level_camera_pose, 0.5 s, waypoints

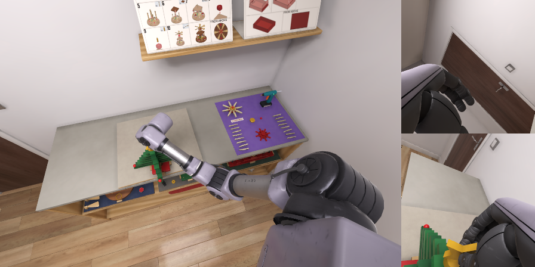R -256 693 377, 0 100 -1, -95 0 33, 4, tips 14 38 122, 21 56 124, 5 58 123, -12 42 56, -28 40 51. L -422 550 -168, -63 72 27, 57 67 -47, 42, tips 15 -18 124, 23 -76 125, 5 -75 125, -13 -76 122, -34 -76 109. Base. Head -60 58. Camera 994, 0 84 54, 100 0 0
R436673344500600499405500533004t500500500i500500500m500500500r500500500l500500500 L394637208437572527557567453042t500500500i500500500m500500500r500500500l500500500 B500500500 E500500

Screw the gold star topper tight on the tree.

R436673344500600500490500599000t507533482i499483492m500485492r500500501l500500501 L394637208436572527557567453042m500501500
